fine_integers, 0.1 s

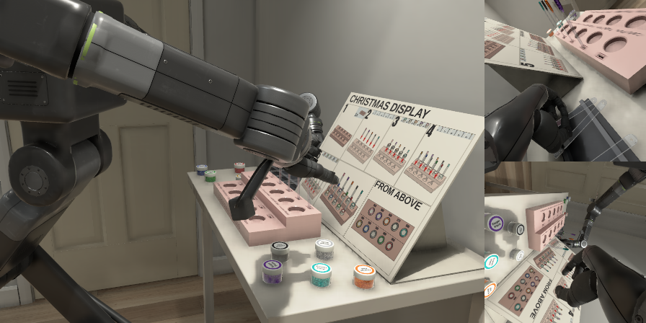R 533 -217 178, 71 50 -50, -58 82 0, 12, tips 15 28 124, 15 66 126, 6 44 74, -10 41 65, -22 39 59. L 536 241 12, 0 0 -100, -29 96 0, 0, tips 17 -39 106, 20 -51 107, 7 -43 69, -10 -41 61, -21 -40 55. Base. Camera 488 -840 367, -13 96 -26, 99 13 0
53282,-21712,17766,-6403,20165,3708,1165,1494,2824,12429,1517,6594,12551,583,4383,7448,-956,4052,6548,-2162,3910,5911,53640,24139,1234,-4559,31081,-46,0,1726,-3920,10577,2017,-5061,10692,664,-4327,6855,-958,-4079,6083,-2123,-4030,5498,0,0,0

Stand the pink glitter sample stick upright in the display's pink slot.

53304,-21701,17753,-6405,20173,3709,1150,1495,2823,12430,1499,6563,12543,569,4399,7474,-957,4054,6562,-2146,3910,5915,54668,24628,1126,-4561,31079,-12,0,1741,-4069,10513,2018,-4994,10698,662,-4331,6850,-967,-4097,6068,-2093,-4027,5486,9,2,0
